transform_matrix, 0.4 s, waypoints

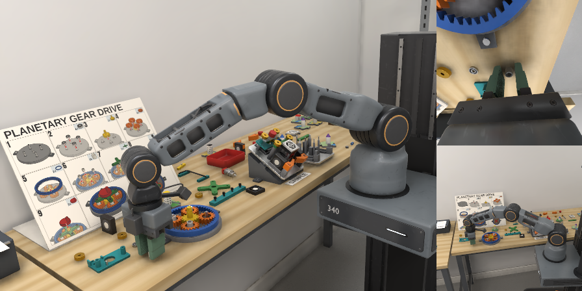R 646 -175 19, 0 -1 -100, -24 97 -1, 23. Base. Camera 1013 544 482, -59 -75 -29, -77 63 -7
matrix: -0.970 -0.245 -0.003 0.646 -0.245 0.970 -0.007 -0.175 0.004 -0.007 -1.000 0.019; gripper: 0.023
base: 0.000 0.000 0.000

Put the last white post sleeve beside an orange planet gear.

matrix: -0.970 -0.245 -0.001 0.646 -0.245 0.970 -0.007 -0.175 0.003 -0.007 -1.000 0.020; gripper: 0.006
